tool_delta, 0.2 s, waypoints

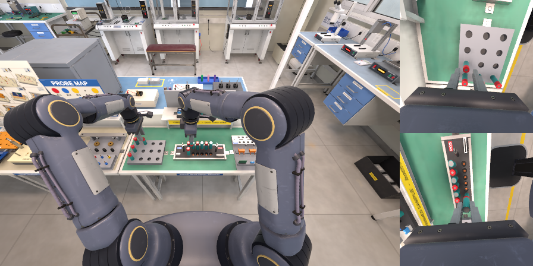R -38 534 417, -2 100 0, 0 0 -100, 17. L -312 603 485, 3 100 0, 0 0 -100, 30. Base. Head 0 50. Camera 697, 0 77 64, 100 0 0

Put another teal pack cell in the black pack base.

R501500503500501500483 L501501505500498500500 B500501500 E495500
